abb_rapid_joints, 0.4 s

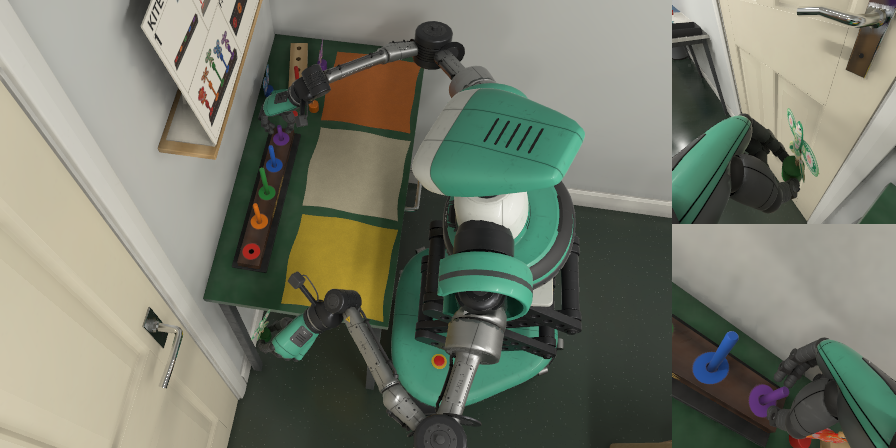R joints 73 63 -55 108 54 -71 43, 597 -272 837, 1 1 -100, 100 -2 1, 29, tips 15 25 125, 24 68 125, 6 69 126, -10 40 66, -21 39 59. L joints 92 83 -83 139 33 -84 141, 516 304 883, 58 -22 -78, -37 -93 -1, 11, tips 15 -29 124, 16 -65 125, 6 -45 62, -10 -43 56, -22 -42 51. Torso joints 147. Base. Camera 278 706 2293, 8 -44 -89, -99 -14 -2
T_ROB_R: MoveAbsJ [72.6,63.0,-55.4,107.9,53.6,-70.8,43.3], vmax, fine, tool0;
T_ROB_R: g_MoveTo 28.7;
T_ROB_R: Set_thumb [14.5,24.8,124.8];
T_ROB_R: Set_index [24.0,68.1,125.5];
T_ROB_R: Set_middle [6.1,68.9,125.9];
T_ROB_R: Set_ring [-9.6,40.2,66.3];
T_ROB_R: Set_little [-21.1,39.0,59.3];
T_ROB_L: MoveAbsJ [92.3,83.5,-83.0,139.0,33.4,-84.3,141.0], vmax, fine, tool0;
T_ROB_L: g_MoveTo 10.5;
T_ROB_L: Set_thumb [14.9,-29.0,124.2];
T_ROB_L: Set_index [15.9,-64.5,125.1];
T_ROB_L: Set_middle [6.4,-44.7,62.4];
T_ROB_L: Set_ring [-10.1,-43.2,55.6];
T_ROB_L: Set_little [-22.0,-42.2,50.5];
Set_torso [147.1];
Set_base [0.0,0.0,0.0];

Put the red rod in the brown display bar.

T_ROB_R: MoveAbsJ [76.1,64.6,-51.9,107.2,58.9,-75.0,39.1], vmax, fine, tool0;
T_ROB_R: g_MoveTo 28.6;
T_ROB_R: Set_thumb [14.7,25.7,124.8];
T_ROB_R: Set_index [24.0,68.2,125.5];
T_ROB_R: Set_middle [6.1,68.9,125.8];
T_ROB_R: Set_ring [-9.6,40.3,66.2];
T_ROB_R: Set_little [-20.9,38.9,59.3];
T_ROB_L: MoveAbsJ [92.3,83.4,-83.0,139.0,33.4,-84.5,141.0], vmax, fine, tool0;
T_ROB_L: g_MoveTo 0.0;
T_ROB_L: Set_thumb [16.4,-41.8,120.9];
T_ROB_L: Set_index [17.4,-51.9,121.5];
T_ROB_L: Set_middle [6.3,-44.7,62.4];
T_ROB_L: Set_ring [-10.2,-43.5,55.5];
T_ROB_L: Set_little [-21.7,-42.2,50.5];
Set_base [0.2,0.0,0.0];
